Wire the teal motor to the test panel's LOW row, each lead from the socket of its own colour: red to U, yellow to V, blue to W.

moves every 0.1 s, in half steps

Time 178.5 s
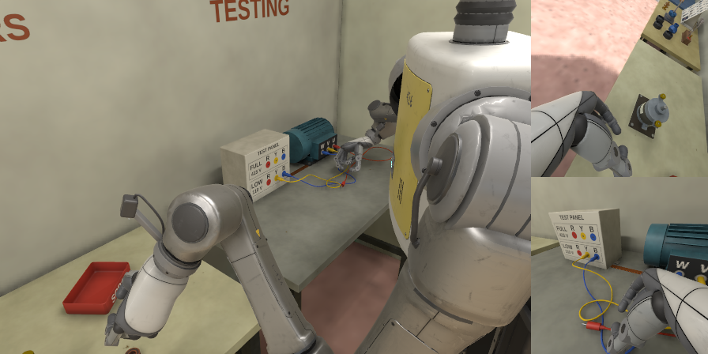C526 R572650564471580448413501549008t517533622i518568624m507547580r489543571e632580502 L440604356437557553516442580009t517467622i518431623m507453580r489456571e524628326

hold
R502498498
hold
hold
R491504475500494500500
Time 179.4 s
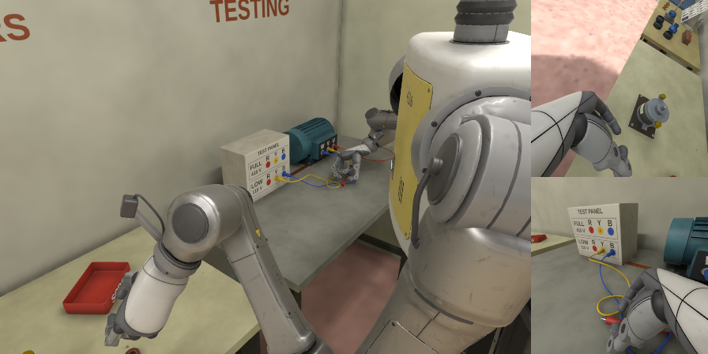C526 R568656554475580445409500541008t517533622i518568624m507547580r489543571e633583499 L440604355437557553515442580009t517467622i518431623m507453580r489456571e524628326

R496524487
R501516494
R507506495
R509502495
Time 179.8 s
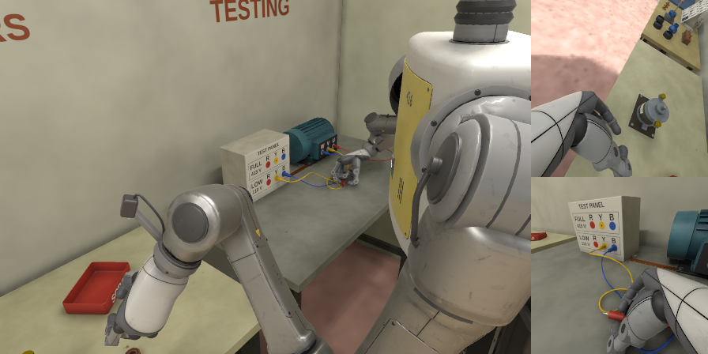C526 R568659554475580445409500542008t517533622i518568624m507547580r489543571e632585499 L440604356437557553515442580009t517467622i518431623m507453580r489456571e524628326

R509504495
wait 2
Rt500499500
hold
Rt500501500i500499500
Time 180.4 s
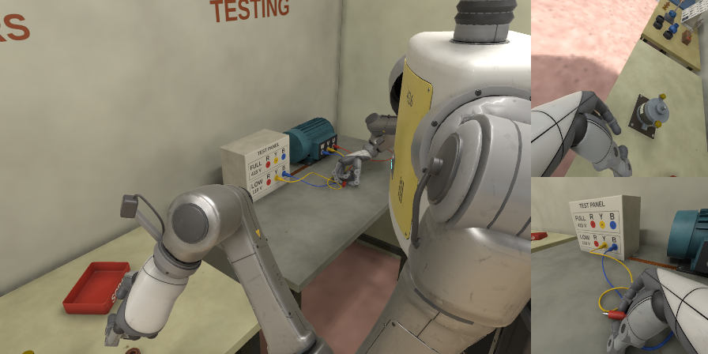C526 R569659553475580445409500542008t517534622i518568623m507547580r489543571e633585498 L440604355437557553515442580009t517467622i518431623m507453580r489456571e524628326

Rt501504500i501495500
hold
hold
Rt500504500i500495500
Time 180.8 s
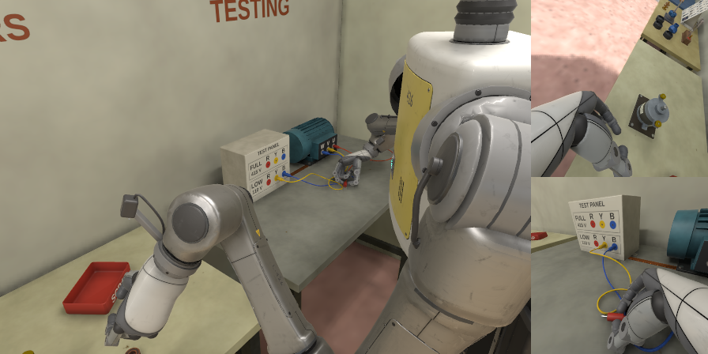C526 R569659553475580445409500542002t517537622i519564624m507547580r489543571e633585498 L440604355437557553516442580009t517467622i518431623m507453580r489456571e524628326

Ri499500500
Rt500500501i500499500
Rt500506498i501494497m500500499r500500498
Rt501511496i502488495m500500496r500500497
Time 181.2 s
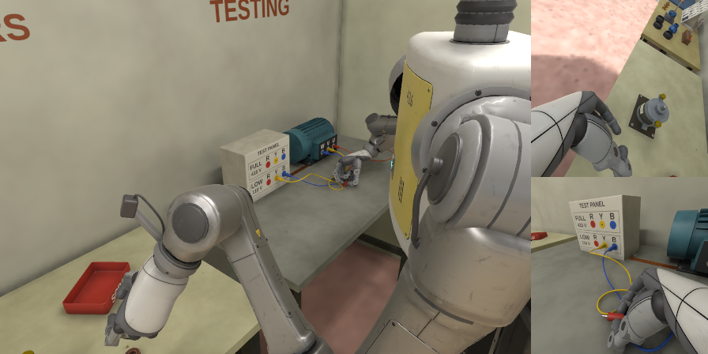C526 R569659553475580445409500542001t518538622i519563624m507547580r489543571e633585498 L440604355437557553516442580009t517467622i518431623m507453580r489456571e524628326

Rt501514495i503485493r500500497
Rt501514495m500500496r500500497
Rt501514495m500500497r500500497
Rt501514495m500500497r500500497
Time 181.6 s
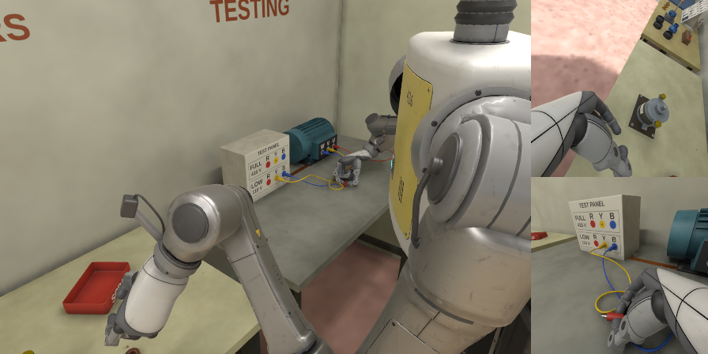C526 R569659553475580445409500542000t518539622i521561623m507547576r489544568e633585498 L440604355437557553516442580009t517467622i518431623m507453580r489456571e524628326

Rt501514495m500500497r500501497
Rt501514495m500500497r500501497
R502496498t501514494i501486493m500500497r500501497
R502480498t501514494m500500497r500501497
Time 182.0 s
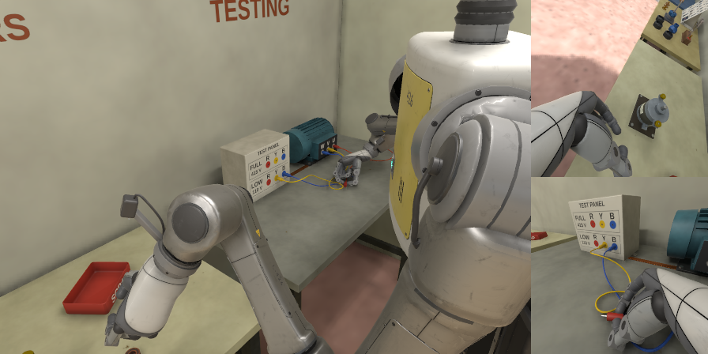C526 R569659553475580445409500542000t518539622i521561623m507547572r489544564e633585498 L440604355437557553516442580009t517467622i518431623m507453580r489456571e524628326

R500458496t501512495i501488494m500500497
R495440491499506494500t501508498i501493497m500501498r500501498
R488436484496512487500t500507498m500501498r500501499
R479450477492520481500t500508497i501492496m500501499r500501499
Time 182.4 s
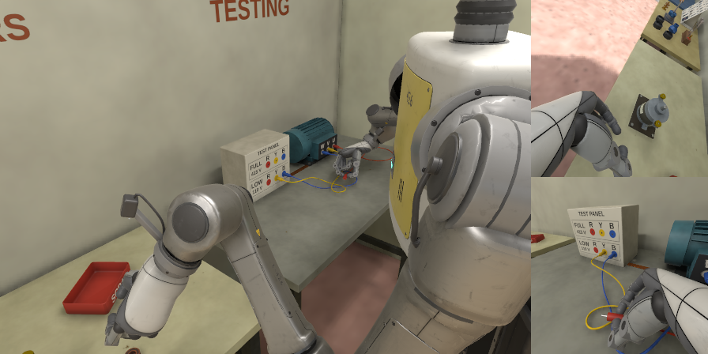C526 R568649552477580445411505545000t518539623i519562623m507548568r489546561e639578497 L440604355437557553516442580009t517467622i518431623m507453580r489456571e524628326

R471468474491524477500t501510496i502490495
R467478474491526477500t501512495i502489494e523438513
R467478472491526477500t501513495i502487494
R467478472489528474500t501515494i502486493
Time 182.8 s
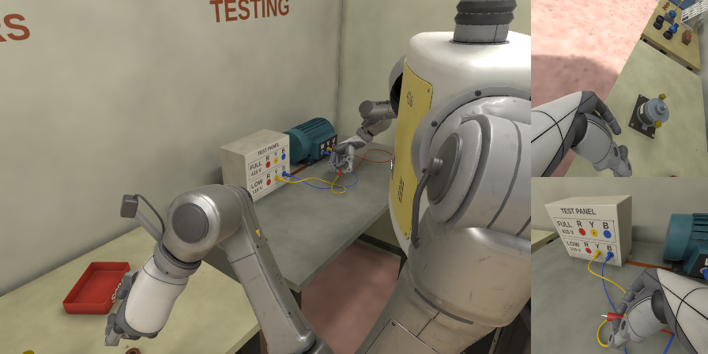C526 R562644547481580444423523559000t518539622i519561623m507548568r489546560e645565500 L440604356437557553515442580009t517467622i518431623m507453580r489456571e524628326

R467478472489528474500t502514494
R467478472489528476500t502515494
R467480472491528477500t502515494e489460521
R467482472493530479500t502515494e493490509
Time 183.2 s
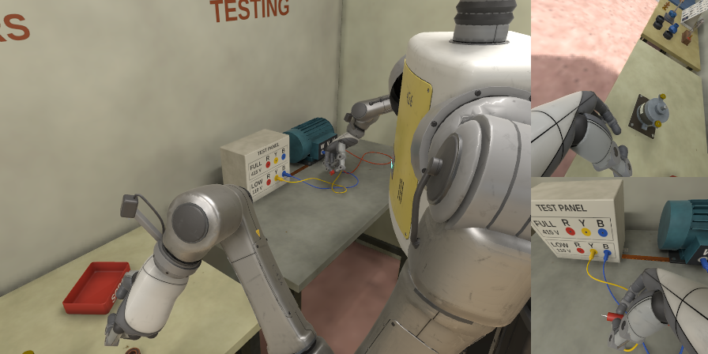C526 R556641542484579441439539569000t518539622i519561623m507548568r489546560e643553505 L440604355437557553515442580009t517467622i518431623m507453580r489456571e524628326

R465482472496534483500t501514494e501520494
R467488474503536490500t501514494e509546479
R468492478509536495500t501514494e512556471
R468496478512536501500t501515494e510564465
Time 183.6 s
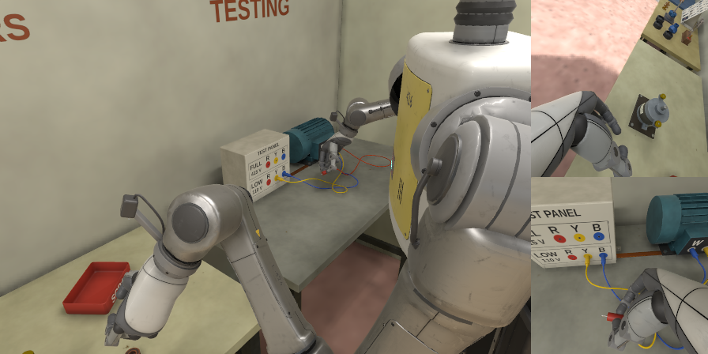C526 R549638537479581445461544581000t518539622i519561623m507548568r489546560e644560502 L440604355437557553515442580009t517467622i518431623m507453580r489456571e524628326

R470498480515536506500t501515494e509570459
R470500480515536508500t501514494
R470500480515536506500t501514494
R470500480517534506500t501514494
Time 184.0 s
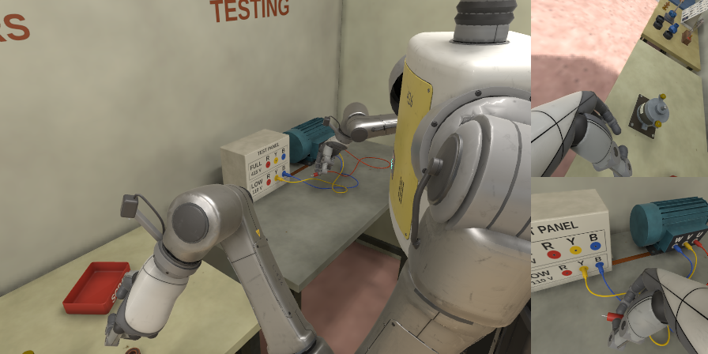C526 R541638533462585463485534593000t518539622i519561623m507548568r489546560e645575493 L440604355437557553515442580009t517467622i518431623m507453580r489456571e524628326

R470502480517534506500t501515494
R468502480517534506500t501515494
R468500480515534506500t501514494
R468500480515536506500t501514494
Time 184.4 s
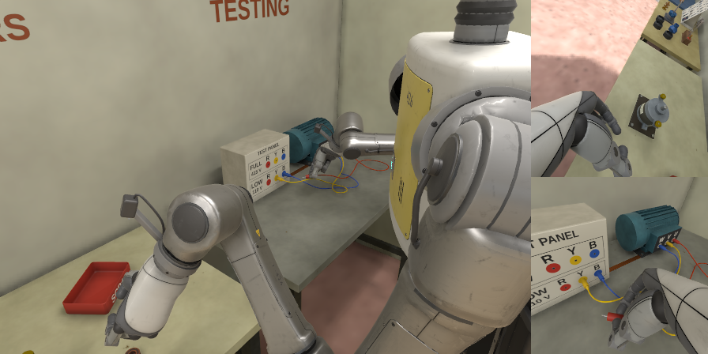C526 R534639531452586484507522597000t518539622i519561623m507548568r489546560e640594483 L440604355437557553515442580009t517467622i518431623m507453580r489456571e524628326

R468502478515536506500t501514494e449578455
R468502478517534506500t501514494
R468502480517534506500t501512495i502489494
R466502480515534506500t501514495i503487494
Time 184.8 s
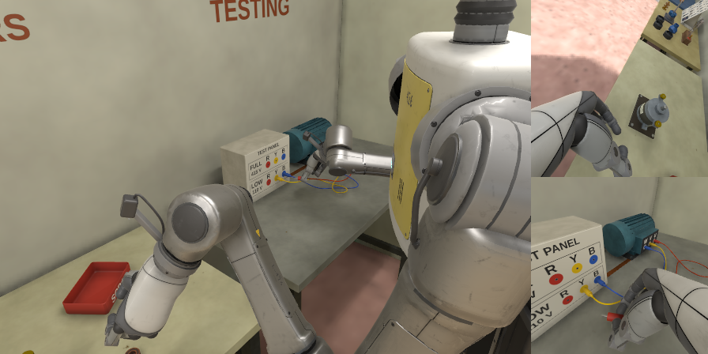C526 R528639528447585504528513595000t518539622i519561623m507548568r489546560e628610473 L440604355437557553515442580009t517467622i518431623m507453580r489456571e524628326

R466502480515534506500t501514494i503487493
R468504480515534506500t501514494e428552465
R468504482516532504500t501515494
R469508490512530503500t501512495i500489494
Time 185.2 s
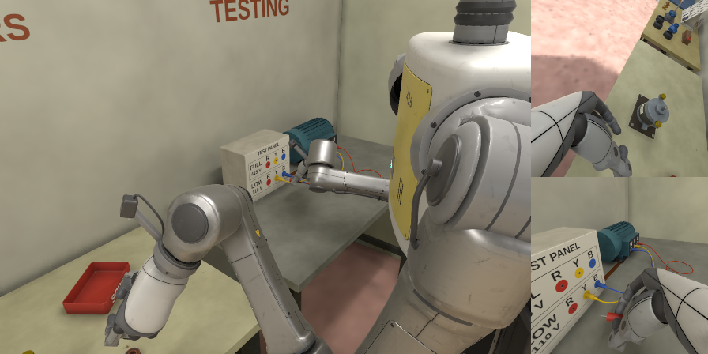C526 R521640525448581526550505586000t518539622i521561623m507548568r489546560e614621465 L440604355437557553515442580009t517467622i518431623m507453580r489456571e524628326

R468512496510526501500t501511496i500490495
R469520508504524499500t501509497i500492496
R469526520500520496500t501508497i501493497
R470528529497516494500t501510496i501492496e436510516
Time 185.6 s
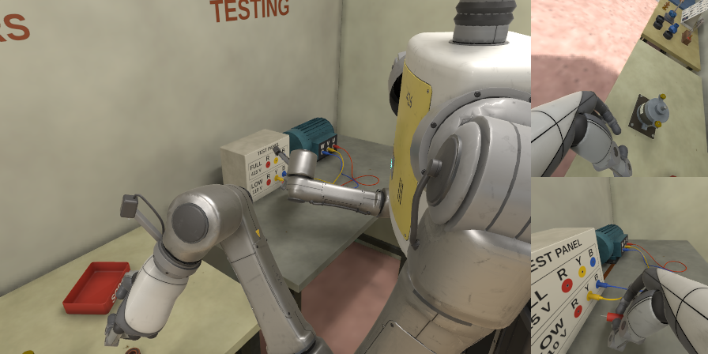C526 R513644527455580540566500575000t518539622i520561623m507548568r489546560e599627462 L440604355437557553515442580009t517467622i518431623m507453580r489456571e524628326

R474524529495512493500t501511496i501490495e447504522
R479518526t501513495i501488494
R481510520498504498500t502514494i502487493
R486504514t501512495i502489494
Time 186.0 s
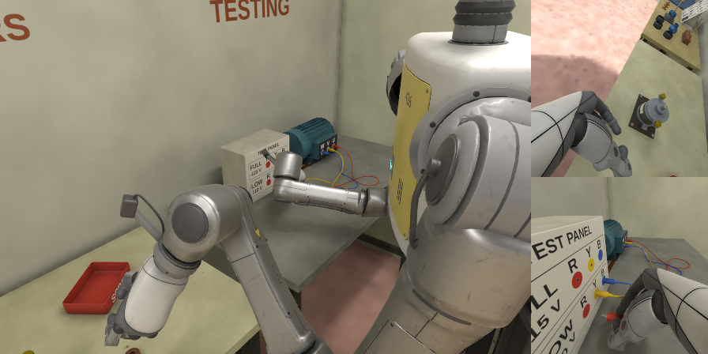C526 R509649532460582541570500571000t518539622i519561623m507548568r489546560e591627466 L440604356437557553515442580009t517467622i518431623m507453580r489456571e524628326

R491500509t501508497i501493497
R496500503t501506498i501494498
hold
Ri501494497
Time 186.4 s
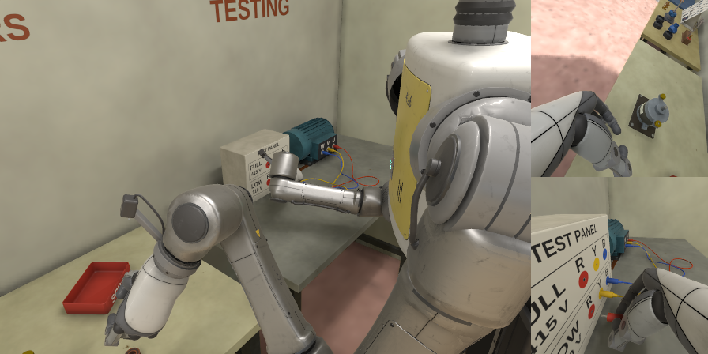C526 R507650534460582541571499570000t518539622i519562624m507548568r489546560e589627466 L440604355437557553515442580009t517467622i518431623m507453580r489456571e524628326

hold
R500496498
R498496502500502500500
R493494505500504502500
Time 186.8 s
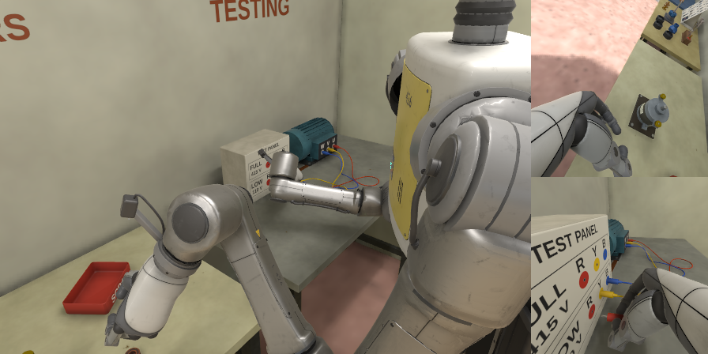C526 R507649534460582541571499570000t518539622i519562624m507548568r489546560e588627467 L440604355437557553516442580009t517467622i518431623m507453580r489456571e524628326

R491494507500504502500
R493494507502504502500
R493494507
R491496507500502500500
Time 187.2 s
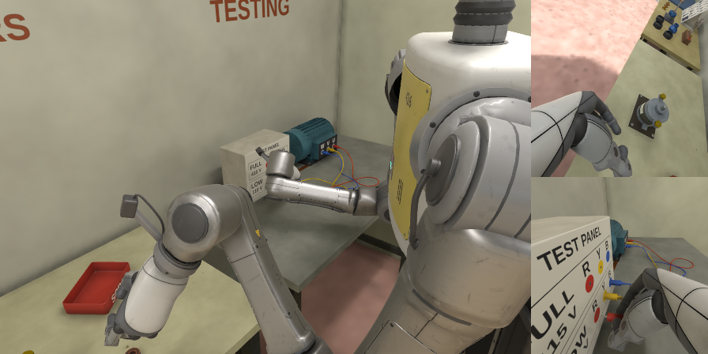C526 R505649536460582542573500568000t518539622i519562624m507548568r489546560e585627467 L440604355437557553515442580009t517467622i518431623m507453580r489456571e524628326

R489498507
R491498507
hold
R498496502
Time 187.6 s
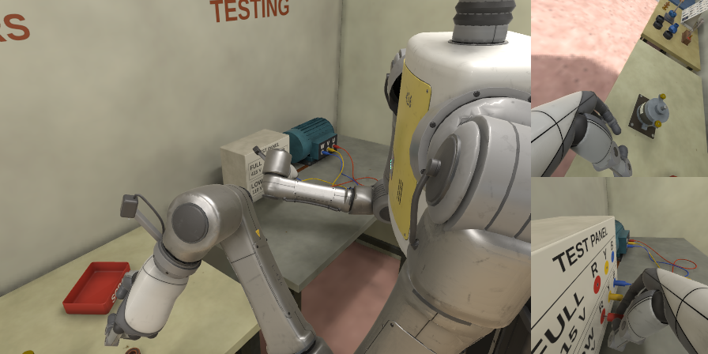C526 R503649538461582542573500568000t518539622i519562624m507548568r489546560e583627468 L440604355437557553516442580009t517467622i518431623m507453580r489456571e524628326

Rt501508497i502492496
Rt501507498
Rt501510497i502490495
R496498501t501515494i502485492
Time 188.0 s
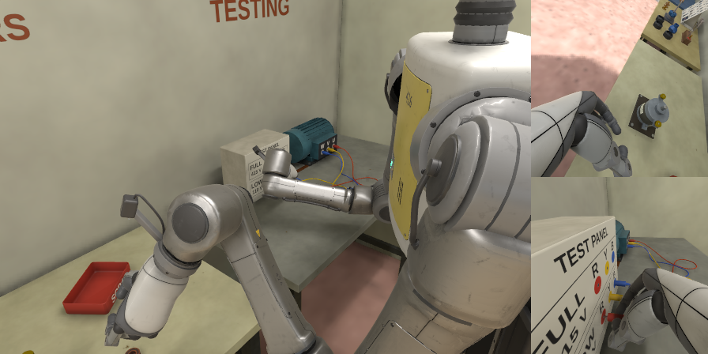C526 R503649538461582542573500568000t518539622i520561623m507548568r489546560e583627468 L440604355437557553516442580009t517467622i518431623m507453580r489456571e524628326

R494498503t502518493i503483491
R491498507t502520491i504482489
R493498507t502518493i504484491
R493498507t502520492i504482490
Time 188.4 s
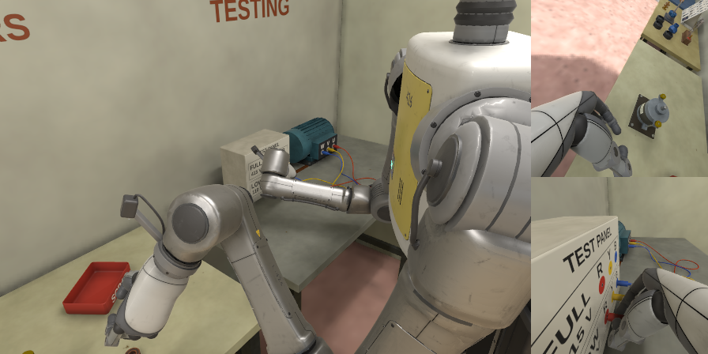C526 R502649539461582542573500568000t518539622i519561623m507548568r489546560e581627469 L440604355437557553516442580009t517467622i518431623m507453580r489456571e524628326

R491500507t502521491i504481489
Rt502521490
R495498505t502521491
Rt502520491
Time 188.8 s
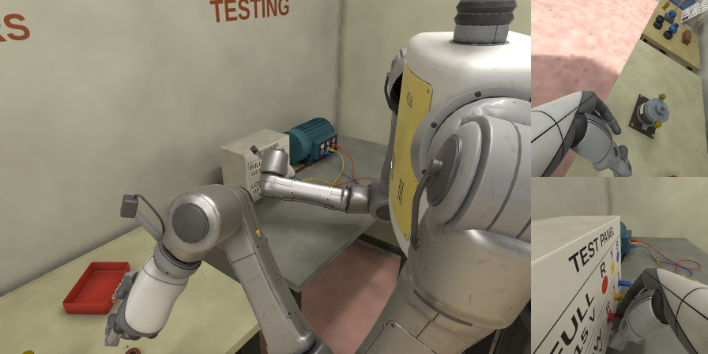C526 R501649539461582542573500568000t518539622i519561623m507548568r489546560e581627469 L440604355437557553516442580009t517467622i518431623m507453580r489456571e524628326

Rt502521491
Rt502521491
Rt502521491
R496498503t502521491
R498498500t502521491e501498506
R502498498t502521491
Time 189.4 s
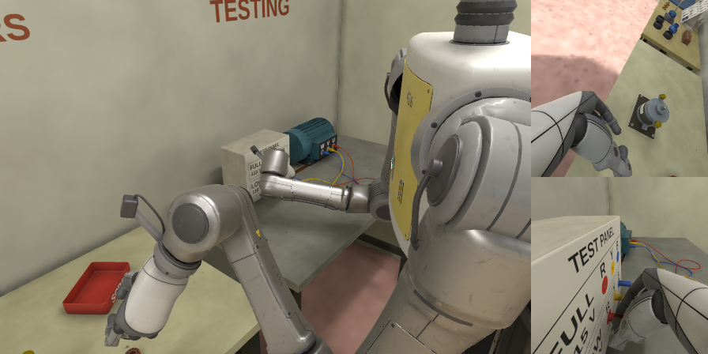C526 R501649539461582542573500568000t518539622i519561623m507548568r489546560e581627470 L440604355437557553516442580009t517467622i518431623m507453580r489456571e524628326

R502498496t502520491
R505498495t502521490
Rt502518492i503483491
Rt502516493i503485492
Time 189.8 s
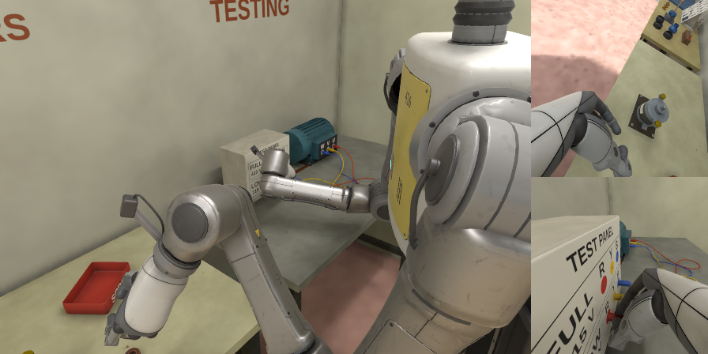C526 R502649539461582542573500568000t518540622i520561623m507548568r489546560e582627470 L440604356437557553515442580009t517467622i518431623m507453580r489456571e524628326

Rt502517492i503484491
Rt501512495i501488494m500501499
Rt501509496i501491495
Rt501508497i502493497
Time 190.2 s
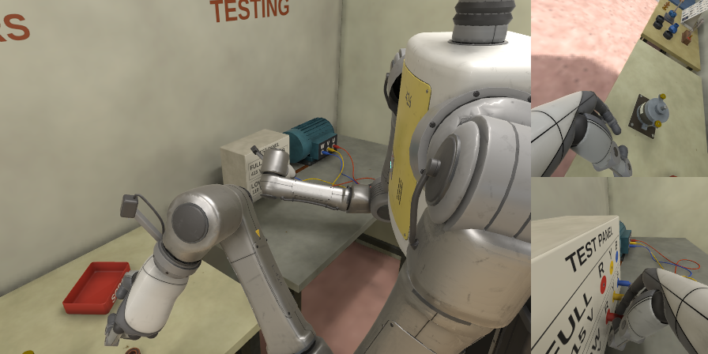C526 R502649539461582542573500568000t518539622i520561623m507549567r489546560e582627469 L440604355437557553515442580009t517467622i518431623m507453580r489456571e524628326

Rt500503499i500497499m500499501
Rt500499500i499500500m500499501
Ri499501500
Rt500499500
Rt500499500i500501500
Rt499497500i499503500
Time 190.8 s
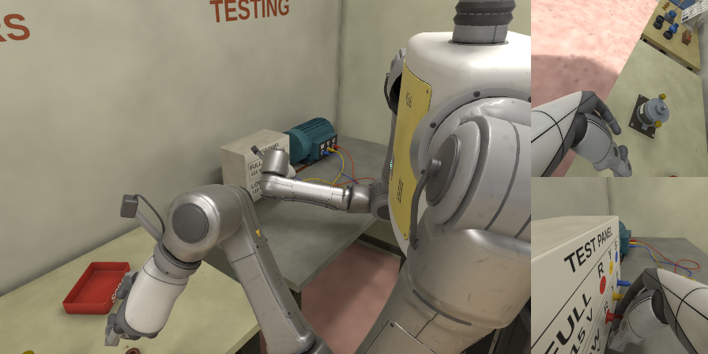C526 R502649539461582542573500568001t518538623i519563624m507548568r489546560e582627469 L440604355437557553515442580009t517467622i518431623m507453580r489456571e524628326

Rt499494500i499506500m500499504r500499503
Ri498507499m500499507r500499506
Rt500497500i500504500m500498508r500499506
R502494498i500501500m499500507r500499506
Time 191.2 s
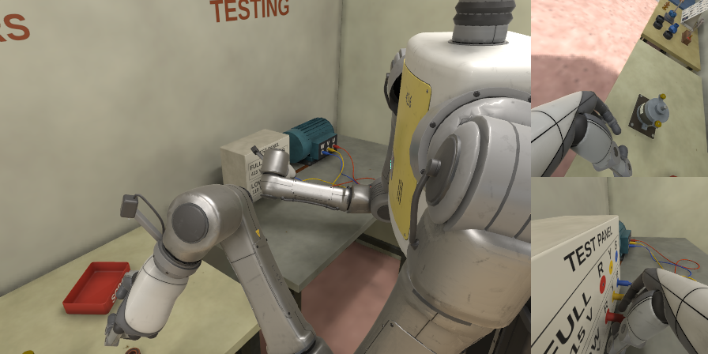C526 R502649539461582542573500568009t517532623i518570623m507547574r489545565e582627469 L440604355437557553515442580009t517467622i518431623m507453580r489456571e524628326

R509486491504500502500m499500505r500499505
R518476484505500507500t500501500i500499500m500501504r500499504
R531462474507500509500
R546450467511496511500r500499501e559498481
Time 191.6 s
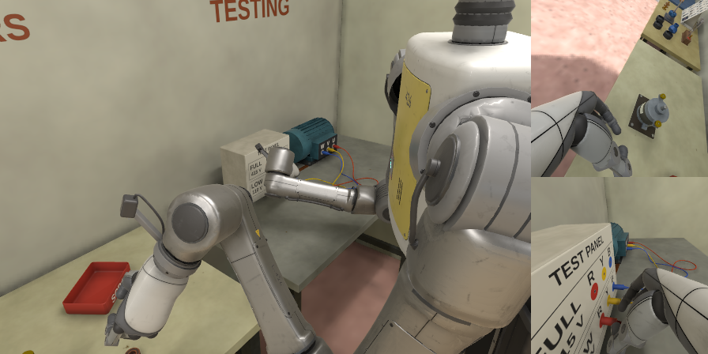C526 R504646537459580544573501568009t517533623i518569624m507547579r489544570e586627467 L440604356437557553516442580009t517467622i518431623m507453580r489456571e524628326

R570446470511488511500e599488484
R589446479508478513500e635474486
R600450488507470511500e657454489
R599456496505466509500e664436492
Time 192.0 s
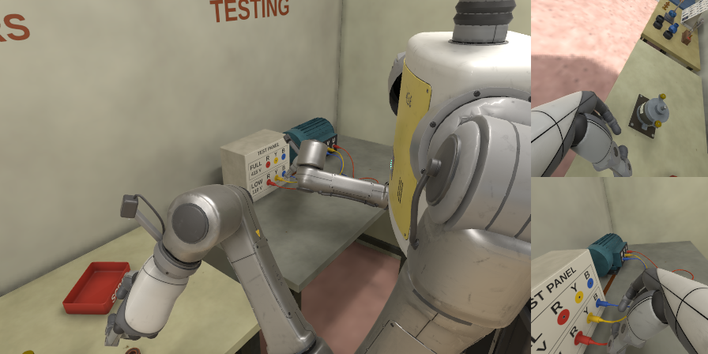C526 R518635532447573544565502576009t517533623i518569624m507547580r489543571e611622464 L440604355437557553516442580009t517467622i518431623m507453580r489456571e524628326

R591464499505466507500e650426490
R579468500503470504500e630424488
R564474500503476504500e604428487
R552478500503480504500e582434486
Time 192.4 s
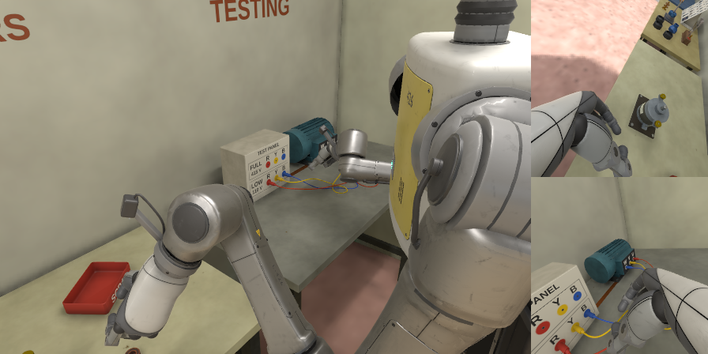C526 R537627531435569531545502589009t517533623i518569624m507547580r489543571e639607462 L440604355437557553516442580009t517467622i518431623m507453580r489456571e524628326

R540484499501486504500e560450487
R528488499502490502500
R516492498
R506496499
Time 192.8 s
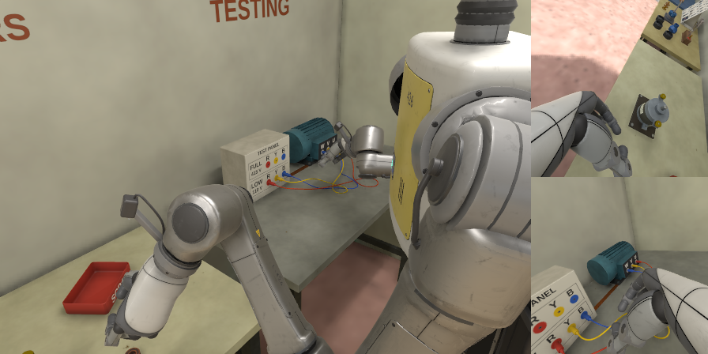C526 R543625532432568527538502593009t517533623i518569624m507547580r489543571e648599460 L440604355437557553516442580009t517467622i518431623m507453580r489456571e524628326

hold
hold
hold
hold
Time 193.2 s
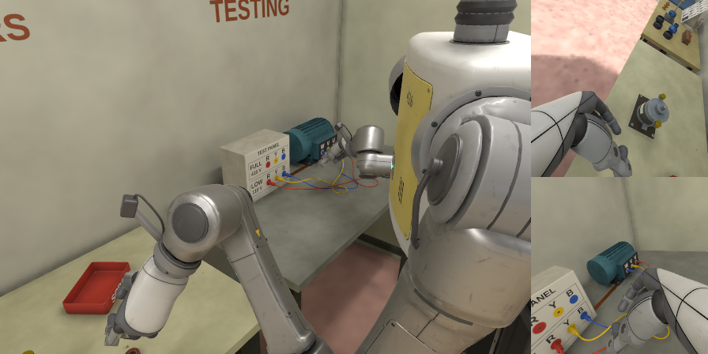C526 R543625532432568527538502593009t517533623i518569624m507547580r489543571e648599460 L440604356437557553515442580009t517467622i518431623m507453580r489456571e524628326

hold
hold
hold
hold
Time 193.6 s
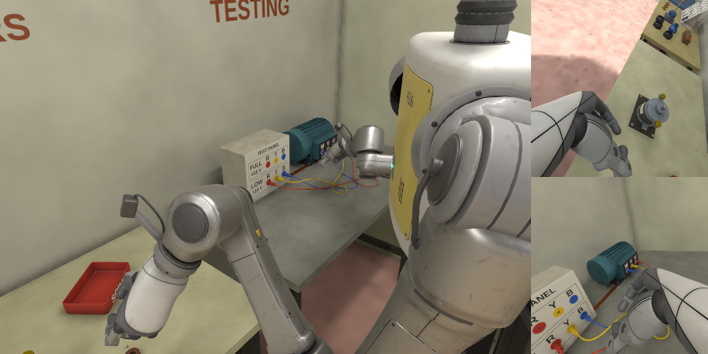C526 R543625532432568527538502593009t517533623i518569624m507547580r489543571e648599460 L440604356437557553516442580009t517467622i518431623m507453580r489456571e524628326

done
